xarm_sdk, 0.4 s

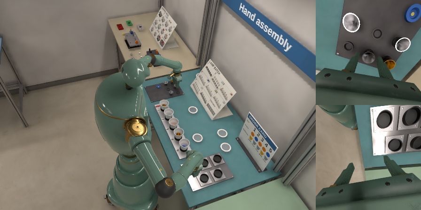R 330 -357 154, -1 0 -100, 96 30 -1, 85. L 452 560 42, 0 0 -100, -31 95 0, 49. Base. Camera -2 -1026 1547, 13 67 -73, 99 -17 2
right.set_servo_cartesian([329.9, -357.4, 154.3, -179.5, -0.2, 107.2])
right.set_gripper_position(656)
left.set_servo_cartesian([452.4, 560.4, 42.3, -179.8, 0.1, -161.8])
left.set_gripper_position(382)
base.move(0.0, 0.0, 0.0)

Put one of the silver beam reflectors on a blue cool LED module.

right.set_servo_cartesian([329.7, -357.5, 154.4, -179.5, -0.2, 107.2])
left.set_servo_cartesian([452.8, 560.6, 41.3, -179.9, 0.2, -161.8])
left.set_gripper_position(235)
base.move(0.0, -0.1, 0.0)
